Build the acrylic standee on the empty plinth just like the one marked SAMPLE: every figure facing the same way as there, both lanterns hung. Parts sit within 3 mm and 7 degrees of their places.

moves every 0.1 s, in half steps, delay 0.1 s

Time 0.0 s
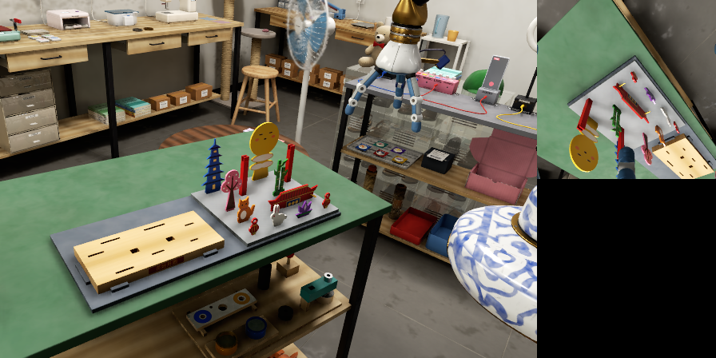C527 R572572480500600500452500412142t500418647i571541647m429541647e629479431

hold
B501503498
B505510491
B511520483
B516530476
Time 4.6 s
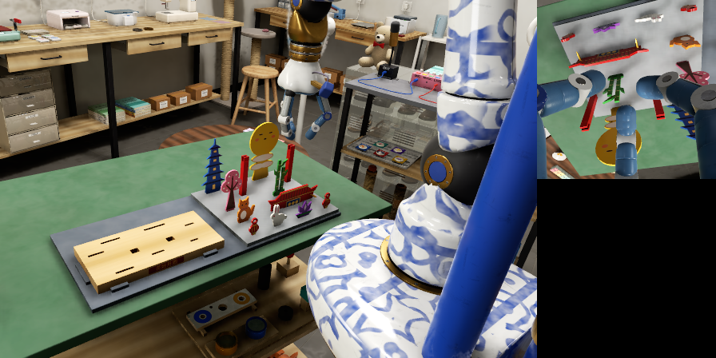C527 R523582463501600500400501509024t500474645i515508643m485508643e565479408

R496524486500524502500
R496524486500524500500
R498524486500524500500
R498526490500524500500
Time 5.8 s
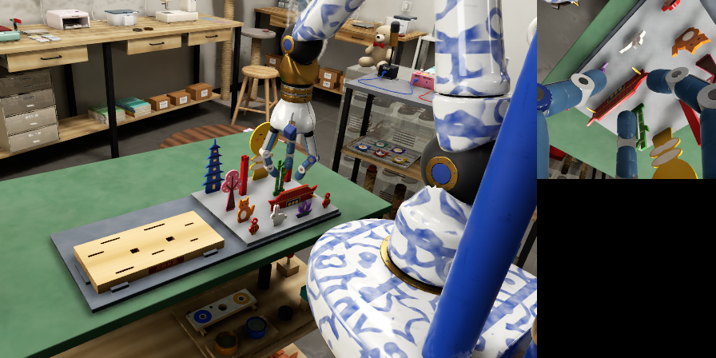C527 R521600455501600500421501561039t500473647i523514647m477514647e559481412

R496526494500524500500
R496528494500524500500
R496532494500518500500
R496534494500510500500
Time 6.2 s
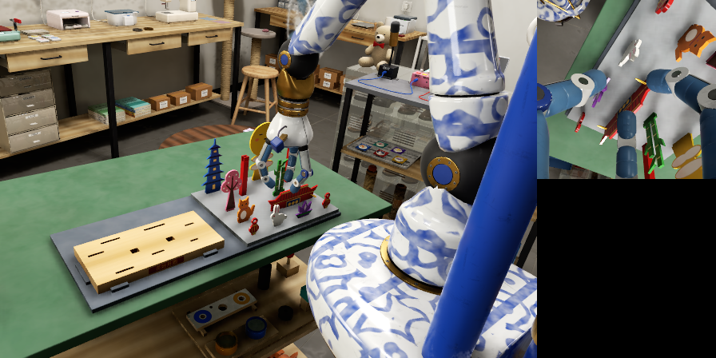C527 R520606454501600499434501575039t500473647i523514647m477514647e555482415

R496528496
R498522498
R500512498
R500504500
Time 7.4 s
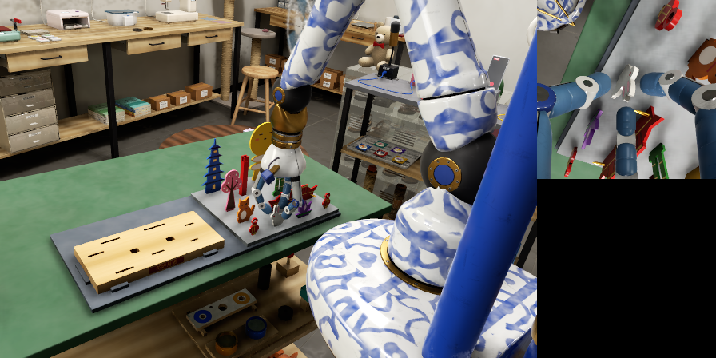C527 R518622453500600500437500578025t500478645i517510645m483510645e546489424

R500516498t500505499i493496498m507496498
Rt500492504i510506505m490506505
R502500500
Rt500498502i503502503m497502503
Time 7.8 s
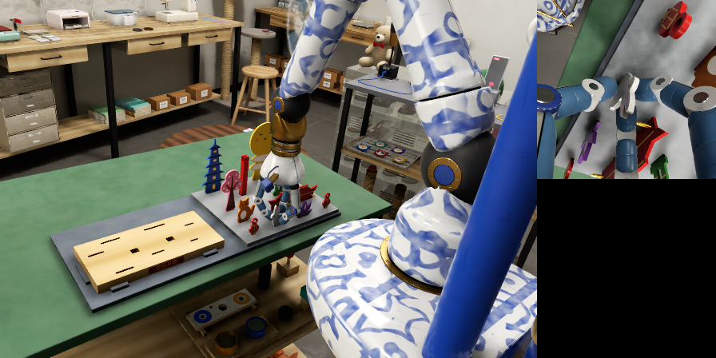C527 R518625453500600500437500578018t500481645i514508644m486508644e544491426

Rt500504500i498499501m502499501
hold
Rt500505500i496498500m504498500
Rt500504500i496498500m504498500
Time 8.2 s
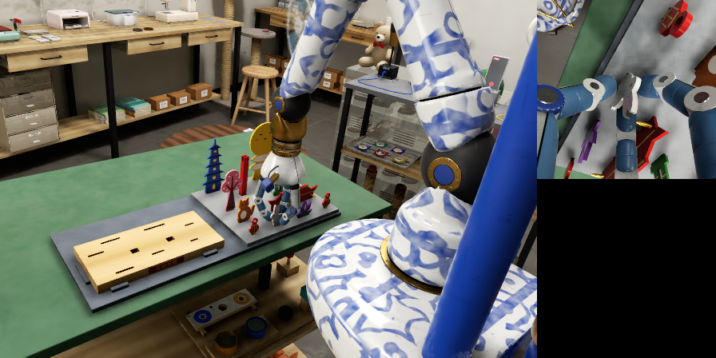C527 R518625453500600500437500578018t500483646i515508646m485508646e544491427

Rt500504500i496498500m504498500
Rt500505500i496497500m504497500
Rt500504500i496497500m504497500
Rt500504500i496497500m504497500
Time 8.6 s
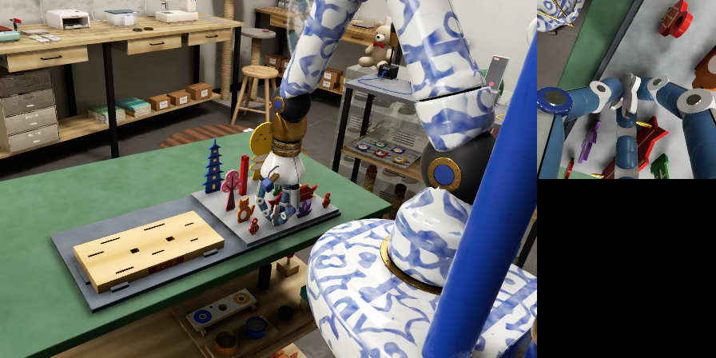C527 R518625453500600500437500578009t500488647i511506647m489506647e544491427

Rt500499500i495497500m501500500
Ri494497499m500500499
Rt500506497i493496496m507495496
Rt500518491i483489487m519488487
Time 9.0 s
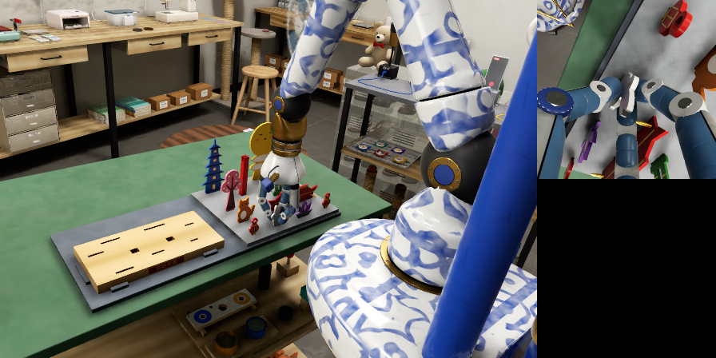C527 R518625453500600500437500578005t500487647i506505647m491506647e544491426

Rt500526484i475484477m529483477
R500496500t500527482i473482474m529483474
R500484500t500526483m528483475
R498470496
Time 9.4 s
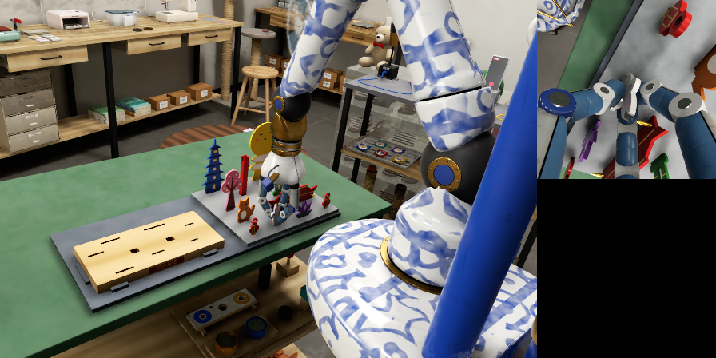C527 R518625453500600500437500578000t500490646i505504646m494504645e544491426

R490460478i472483474m528483475
R478456456t500525484
R458462442
R438472438500500500500
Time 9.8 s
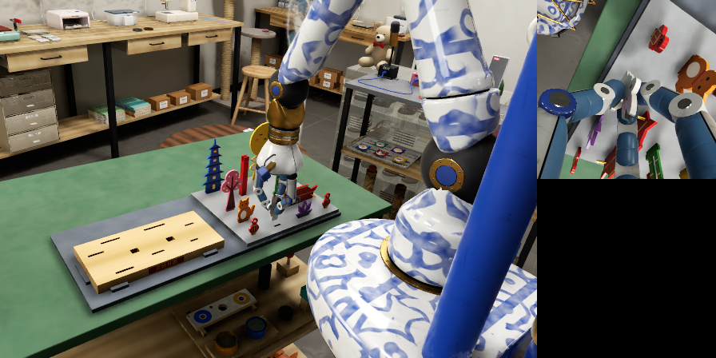C527 R515616446500600500437500578000t500490646i505504646m494504645e548486419

R424484445
R414492451
R410502461
R406510467
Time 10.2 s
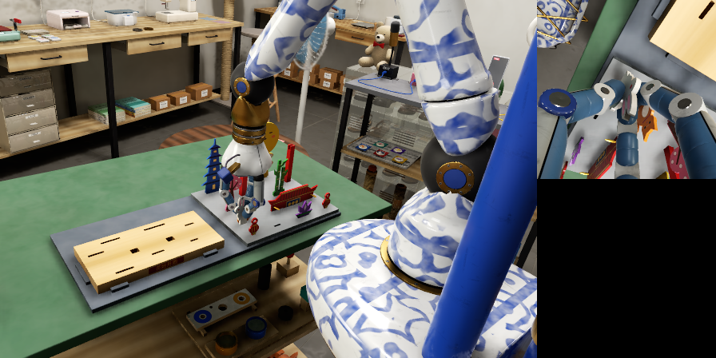C527 R498613435500600501437500578000t500490646i505504646m494504645e543486412

R410518475
R422522485
R448524492
R474524498
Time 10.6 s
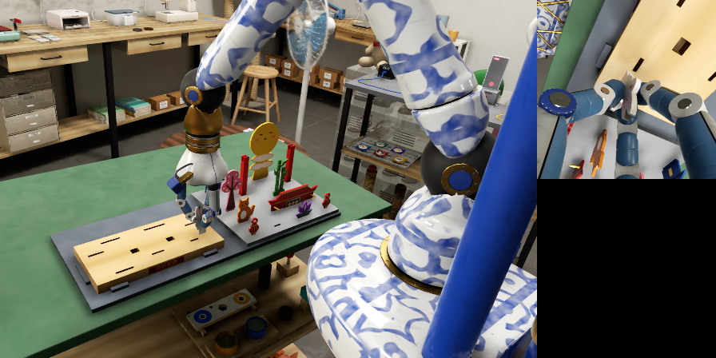C527 R479617430501600500437500578000t500490646i505504646m494504645e530493412

R492514500
hold
hold
hold
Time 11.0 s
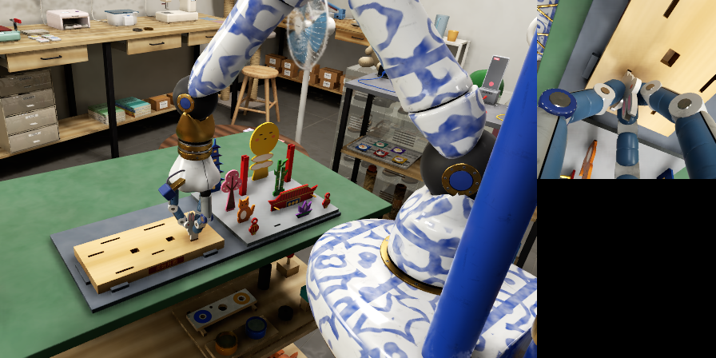C527 R477619430500600500437500578000t500490646i504504646m495504645e527496412

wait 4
R500500500
hold
R500500502
R500502504500498500500
R500506504
R500508502
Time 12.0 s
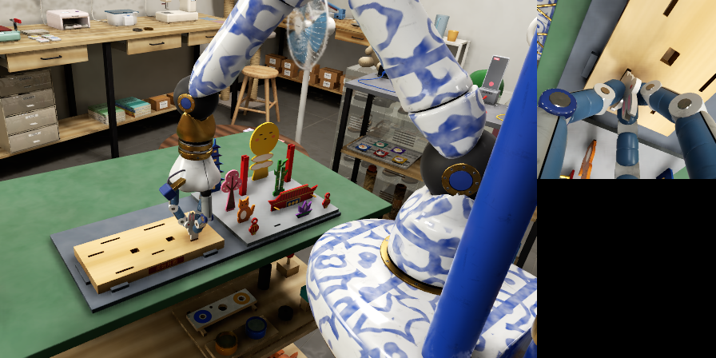C527 R477620430500600500437500577000t500490646i504504646m495504645e527496413

R500510500
R500510500
R500512500
R500512500
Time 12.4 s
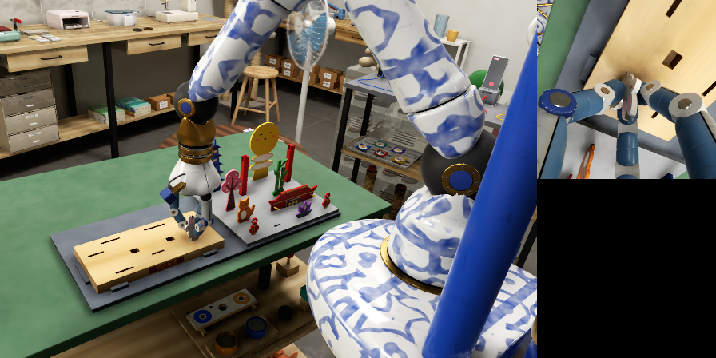C527 R477622430500600500436500577000t500490646i504504646m495504645e525497413

R500510500
hold
R500500500
hold
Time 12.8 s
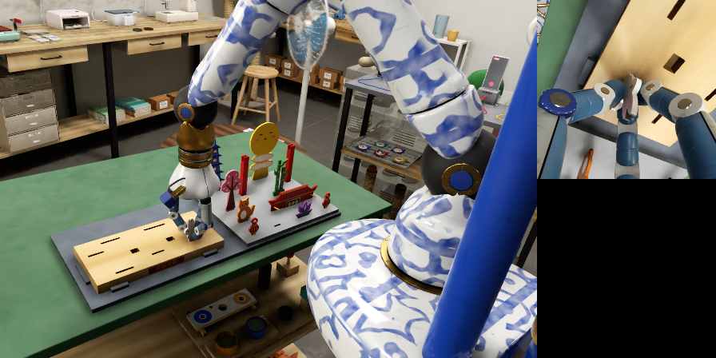C527 R477624430500600500437500577000t500490646i504504645m495504645e524498413

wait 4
Rt500518489i480487483m521487484
Rt500505497i493496496m507496496
Rt500499500i501500500m499500500
Rt500499500i501501500m499501500
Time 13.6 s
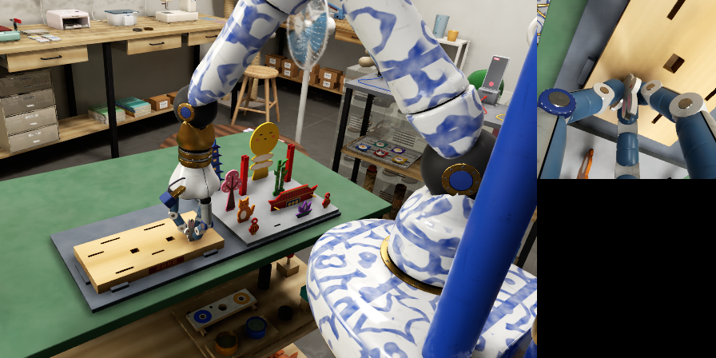C527 R477623430500600500437500577001t500489646i505505646m494505645e524498413

Rt500499500i501501500m499501500
Rt500498499i501501499m498501499
Rt500497499i502501499
hold
R500494500t500497500i504502500m496502500
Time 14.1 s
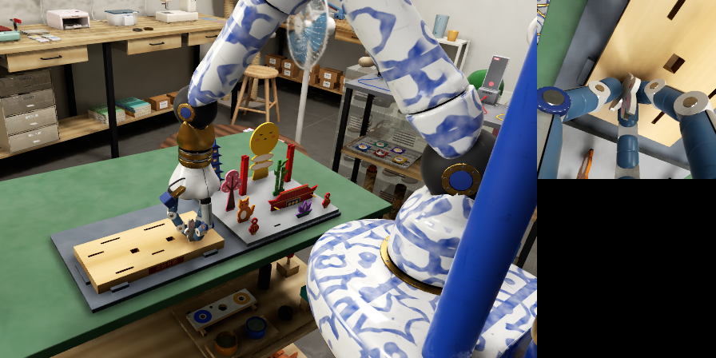C527 R477624430500600500437500577007t500486646i507506646m492506645e524498413

R500478500t500494501i509504501m492504501
R500458502t500495501
R502442502m494502502
R508436508m497501501
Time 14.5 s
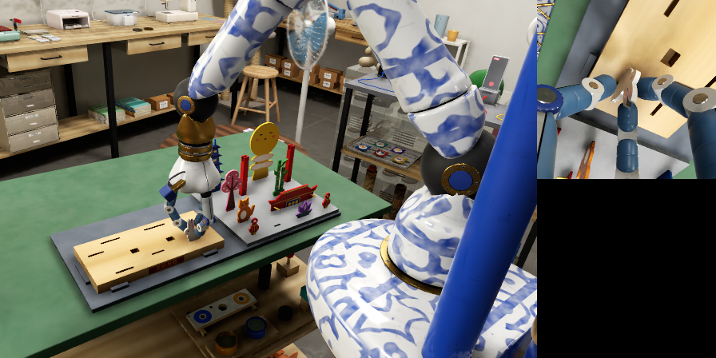C527 R477619430499600500436500577020t500481646i514509646m486509645e527495412

R526442528i502500500
R544456548
R558474562m499500500
R565492570
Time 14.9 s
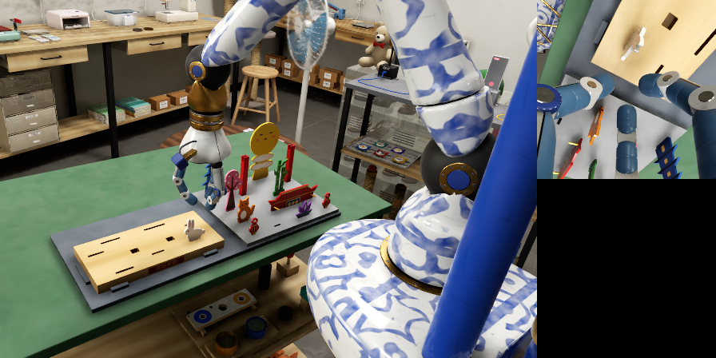C527 R483607436499600500436499577024t500480646i517510646m483510647e537489412

R567508572
R560520564500502500500
R542528544
R522528524
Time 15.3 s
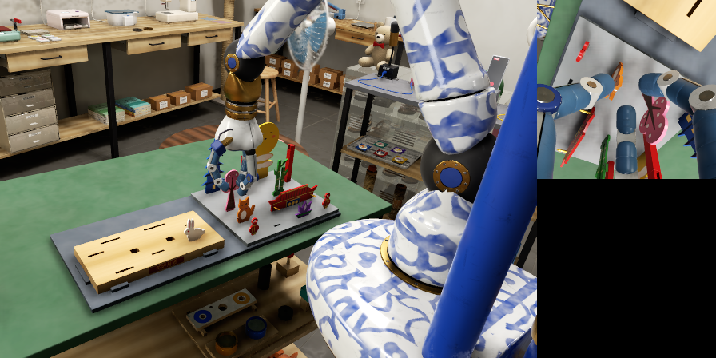C527 R497608451499600500437500578025t500480646i518510646m482510647e543488418

R508516508
hold
R500500500
R500500500
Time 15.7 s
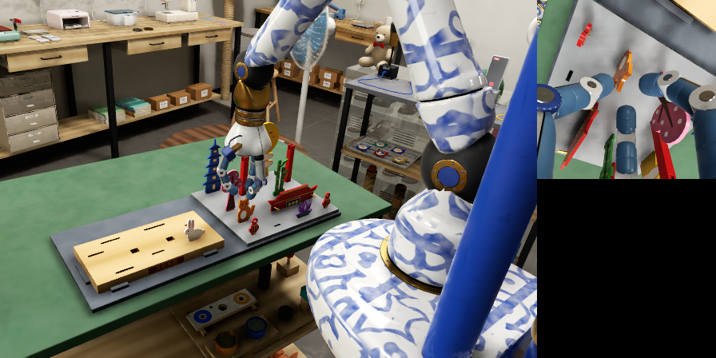C527 R499612454499600500437500578025t500480646i518510646m482510647e542489420

R500502500
R500512500
R500526500
R500540500500500498500
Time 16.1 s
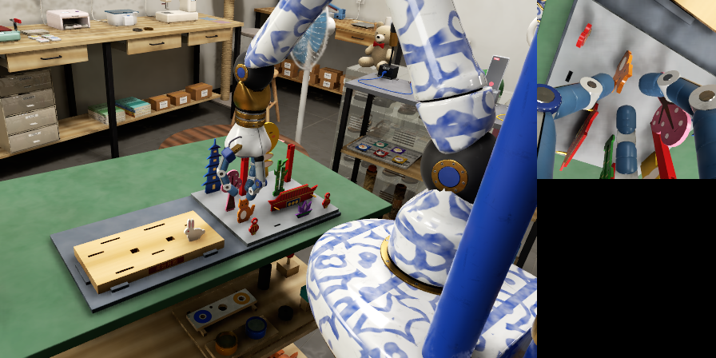C527 R499613454499600500437499578025t500480646i518510646m482510647e541489421

R500546500
R500540500
R502526498
R502512498
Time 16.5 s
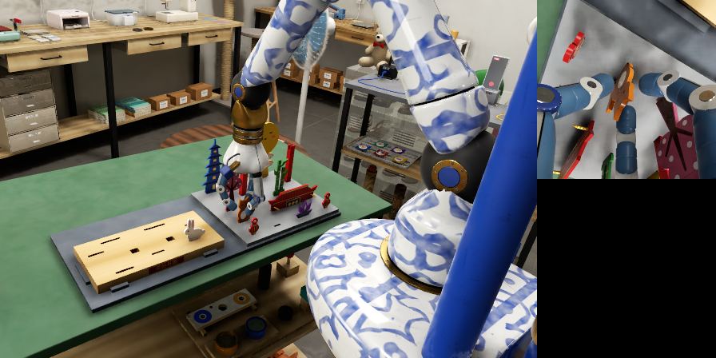C527 R499622454500600500437500578025t500480646i518510646m482510647e536494425

hold
hold
Rt500503500i498499500m503499500
Rt500505500i496498500m504498500
Rm504498500
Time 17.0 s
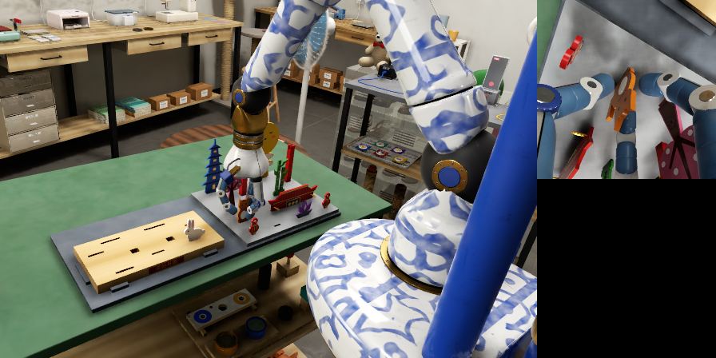C527 R500623454500600500437500578024t500480646i518510646m483510647e535495425

Rt500505500i496498500m504497500
Rt500505500i496498500m504497500
Rt500505500i496498500m504497500
Rt500505500i496498500m505498500
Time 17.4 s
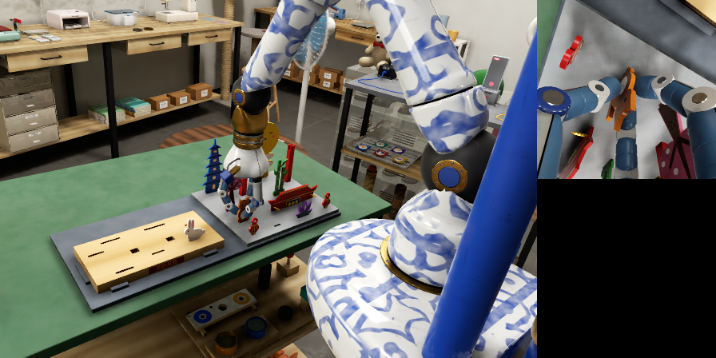C527 R499623454500600500437500578013t500487647i513508646m487507647e535495425

Rt500500499i496497500m505497500
Rt500499500i496497500m500500499
Ri495497500m499500499
Ri495497500
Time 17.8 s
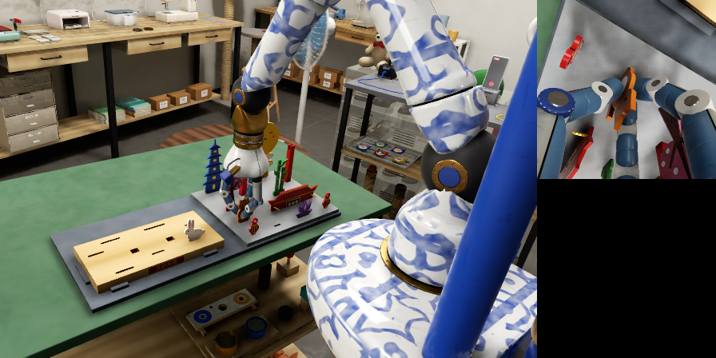C527 R499623454500600500437500578007t500487647i509506647m491506647e536495425

Rt500507497i493495496m509495496
Rt500517491i482489486m521488487
Rt500525484i474483475m529483477
R500496500t500525483i472483474m528483475
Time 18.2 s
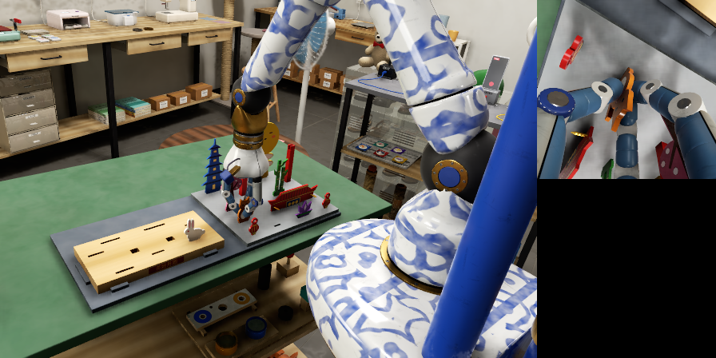C527 R499623454500600500437500578001t500489646i506504646m494504645e535495425

R498482500i472483474
R494470498t500524484m528483476
R474462486
R452462472
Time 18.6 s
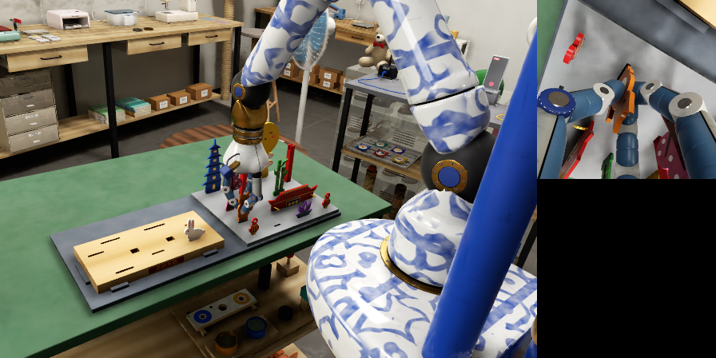C527 R499620454500600500437500578000t500490646i505504646m495504645e537493423

R434466454
R426472443
R424478435
R425486431
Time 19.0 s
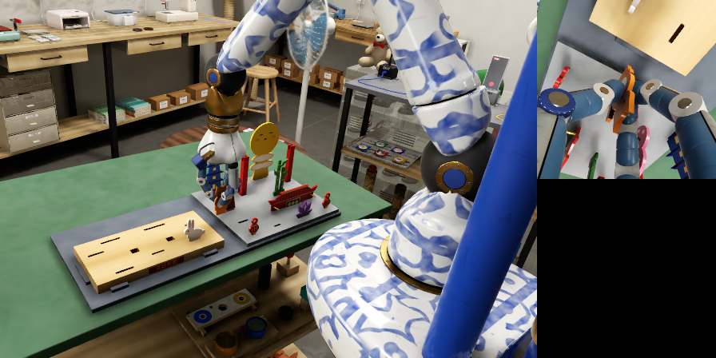C527 R486612445500600500437500578000t500490646i505504646m495504645e534492417

R427494429
R429504427
R437516424
R449526430
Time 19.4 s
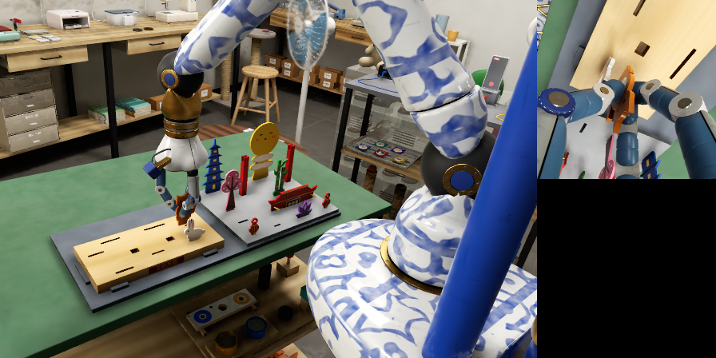C527 R469611429501600500437500578000t500490646i505504646m495504645e526495410

R470530454
R488528478
R498516494
hold
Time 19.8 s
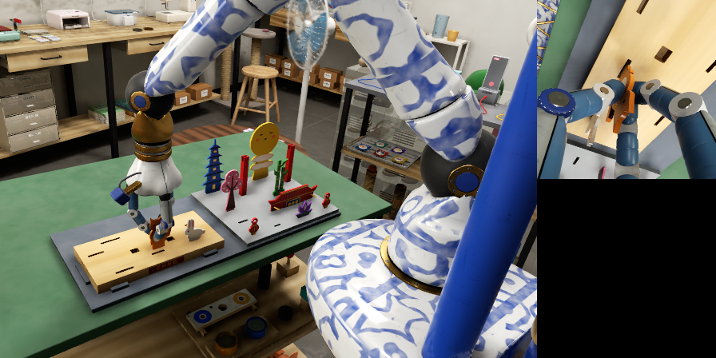C527 R462617418501600500437500578000t500490646i505504646m495504645e519500406

hold
R500498500
hold
R498500500502502500500
R498502502
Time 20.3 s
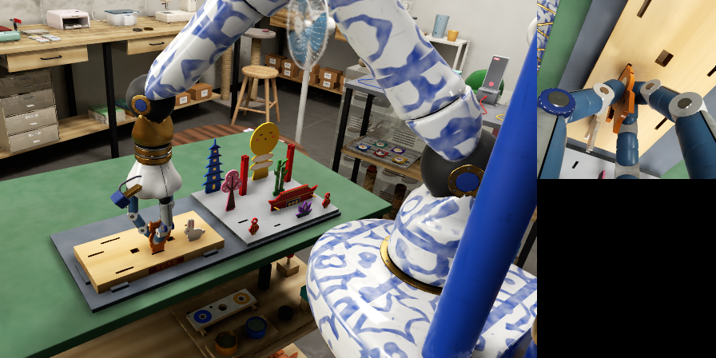C527 R462618418500600500437500578000t500490646i505504646m495504645e519500406

R500508502
R502510502
R500510500
R500510500
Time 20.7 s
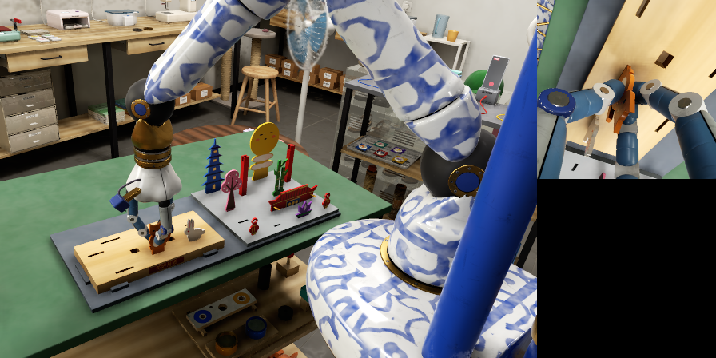C527 R462619418500600501438500578000t500490646i505504646m495504645e518501406

R500512500
R500510500
R500506500
hold
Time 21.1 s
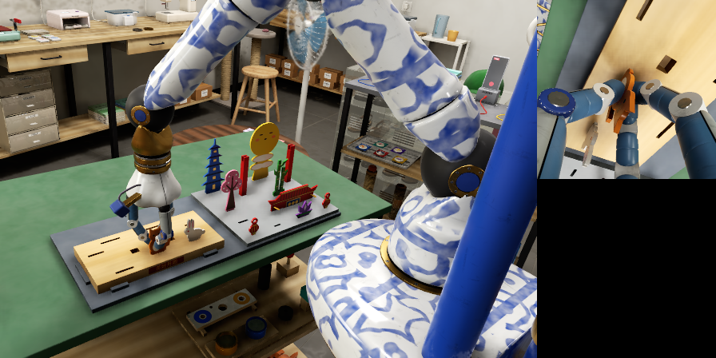C527 R461622418500600501438500578000t500490646i505504646m495504645e517502406

hold
R500500500500500498500t500517490i479487483m520487484
Rt500505497i493496496m507496496
R500500500500500500500t500499500i501500500m499500500
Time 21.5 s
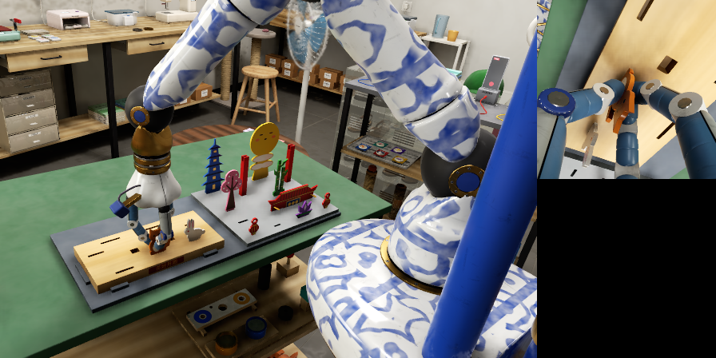C527 R462622418501600501438500578000t500490646i505504646m495504645e517502406

Rt500499500i501501500m499501500
Rt500499500i501501500m499501500
Rt500499499i502501499m498501499
Rt500498499
Rm499500500
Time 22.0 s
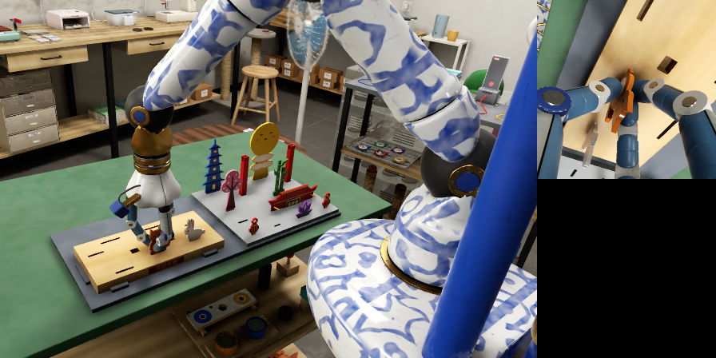C527 R462622418501600501438500578006t500487646i508506646m493506645e517502406

R500494500t500497500i503501500m497501500
R500474500t500494501i508504501m492504502
R502450502t500495501i508504501m492504501
R506430504m493503502
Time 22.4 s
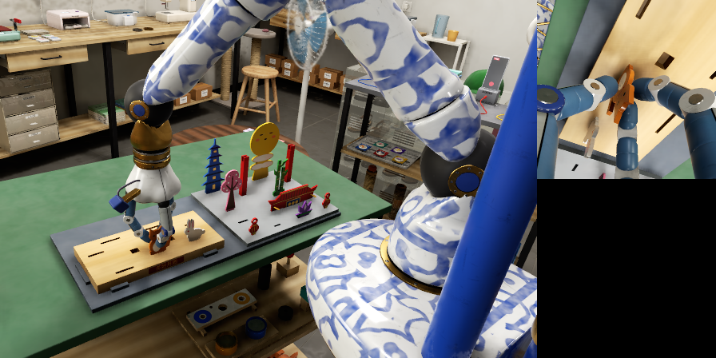C527 R462618418501600501438500578016t500482646i513508646m488508645e518501405

R516420510
R540430526i502501500
R564448542
R580468553
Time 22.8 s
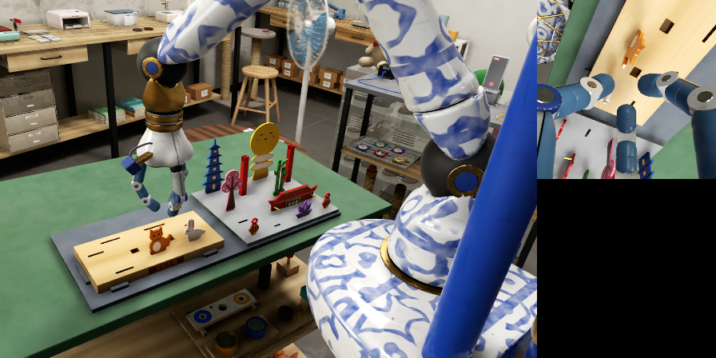C527 R468602422500600501438499578024t500480646i517510646m483510647e528492405

R590486559
R592502561
R590510559
R592516559
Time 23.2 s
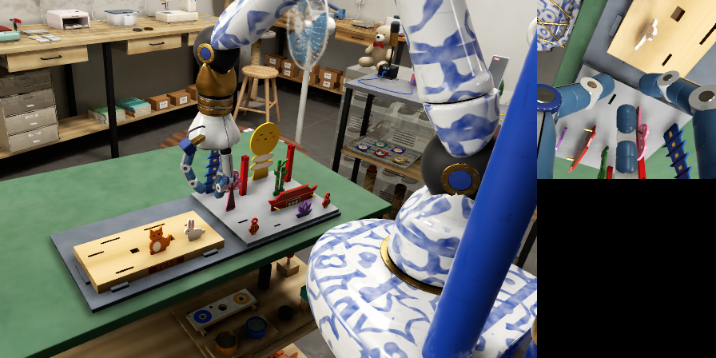C527 R488600435500600501438499578024t500480646i518510646m483510647e541486408

R590518559500498500500
R592522561
R590526559
R588530557
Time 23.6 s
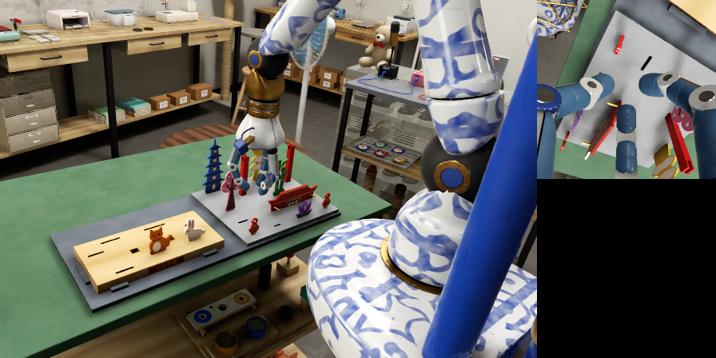C527 R508605448500600500437499578024t500480646i518510646m483510647e549483412

R588530557500500498500
R586532555
R578534551
R556532538
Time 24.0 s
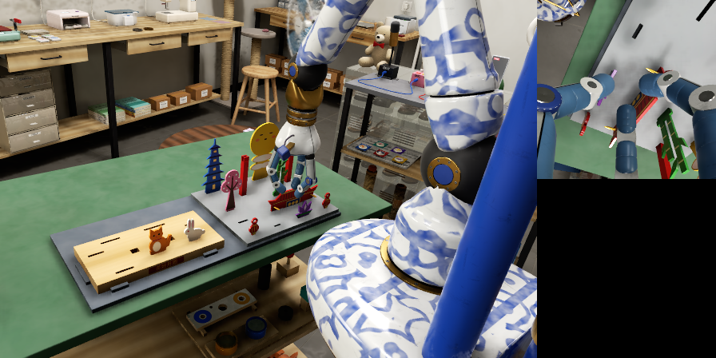C527 R527612460500600500437500578024t500480646i518510646m483510647e553484419

R532526522
R512514508
R502504502
R500500498500500500500
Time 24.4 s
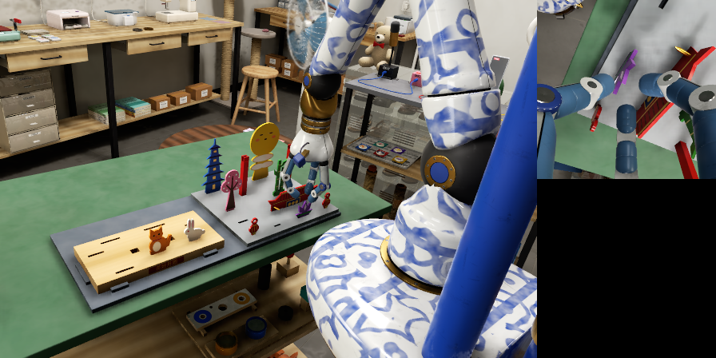C527 R533617465500600500437500578024t500480646i518510646m483510647e554487425

hold
R500500500
R500504500
R500518500
R498532500
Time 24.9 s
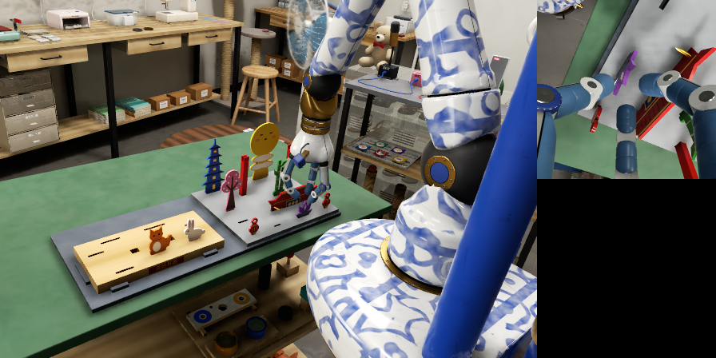C527 R533617464500600500437500578024t500480646i518510646m483510647e553487426

R498538500
R500534500
R500520500
R500506500
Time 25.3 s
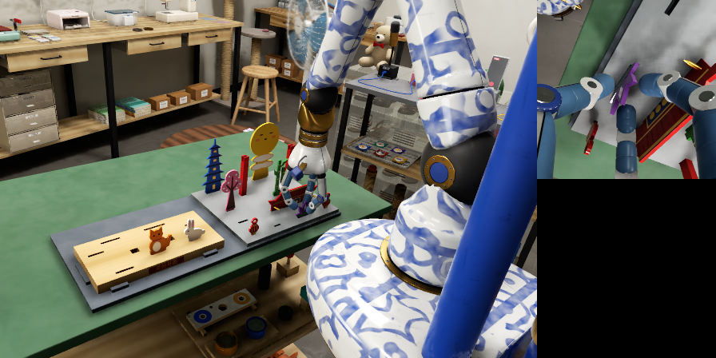C527 R533625464500600500437500578024t500480646i518510646m483510647e550491431

hold
Rt500503500i498498500m503498500
Rt500505500i496498500m505497500
Ri496498500
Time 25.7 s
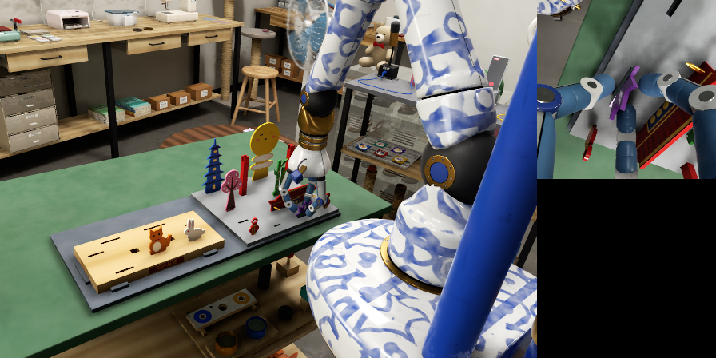C527 R533626464500600500437500578023t500480646i517510646m483510647e550491432

Rt500505500i496498500m505497499
Rt500504500i496498500m505497499
Rt500504500i496498500m505497500
Rt500505500i496497500
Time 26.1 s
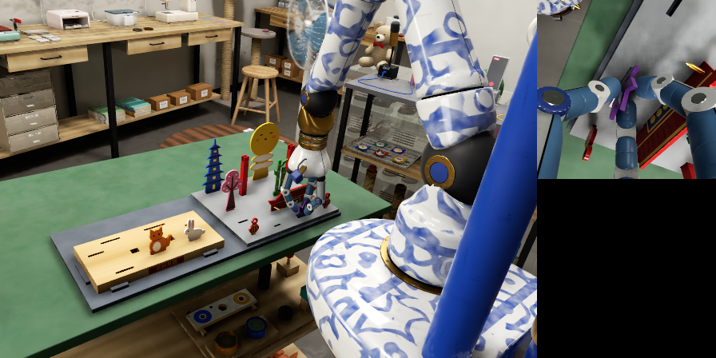C527 R533626464500600500437500578011t500487646i513508647m489506646e550491432

Rt500499500i496497500m499500500
Rt500499500i496497500
Ri495497499m499500499
Rt500501499i499499499m501499499
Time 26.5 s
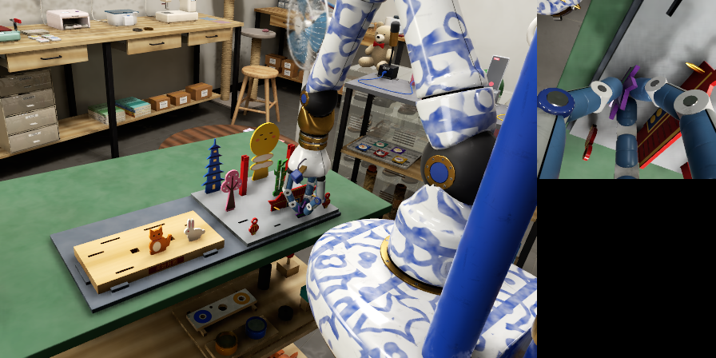C527 R533626464500600500437500578007t500487647i509505647m490506647e550491432

Rt500512494i488493492m514492492
Rt500521488i478486482m525486482
Rt500526483i472482474m529483475
R500496500i473483475
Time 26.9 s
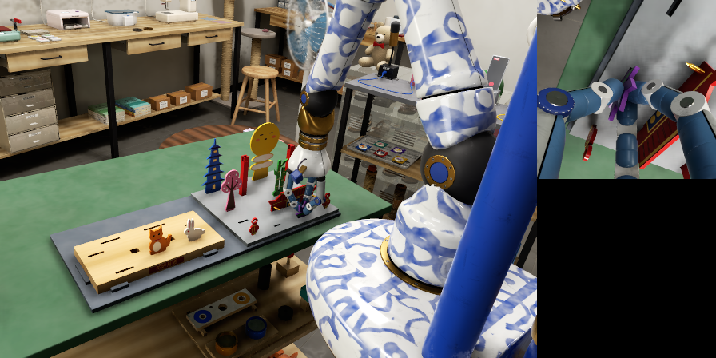C527 R533626464500600500437500578001t500489646i506504645m494504645e550491432

R498480500t500524484i472483475
R492466494t500523485
R472458480
R450456462
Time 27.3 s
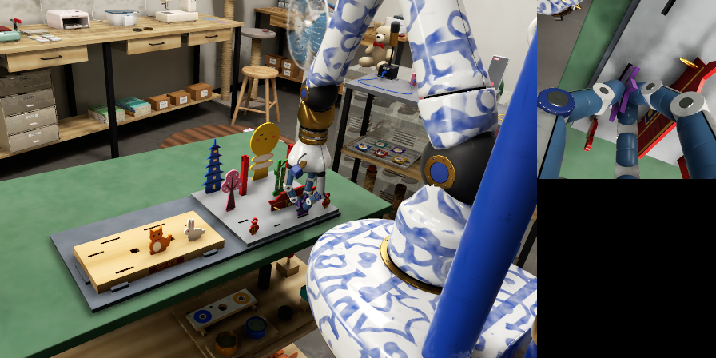C527 R532622464500600500437500578000t500490645i505504645m495504644e551489428

R430460449
R420468441
R416476437
R412480437
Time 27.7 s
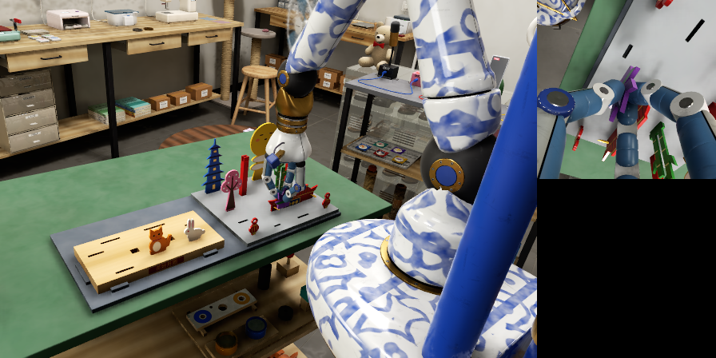C527 R518613454500600500437500578000t500490645i505504645m495504644e549485418

R414484437
R414488437
R412490437
R412492435
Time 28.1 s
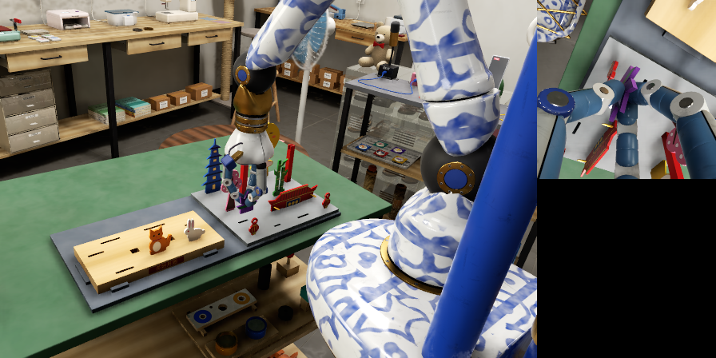C527 R499609439501600500437500578000t500490645i505504645m495504644e543486411

R414494435
R414496435
R412498437
R412502437
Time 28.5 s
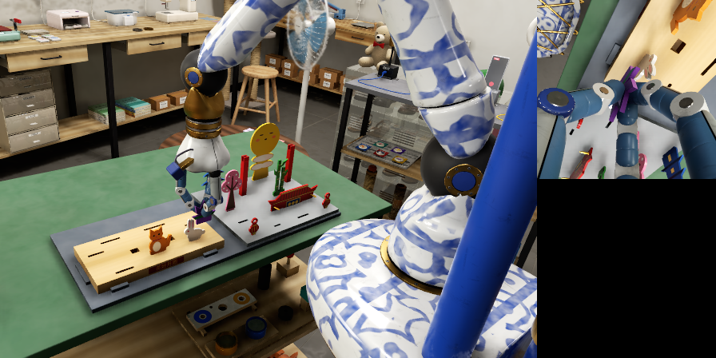C527 R479608425501600500437500578000t500490645i505504645m495504644e533489406

R414508435
R418516437
R424528445
R438540454
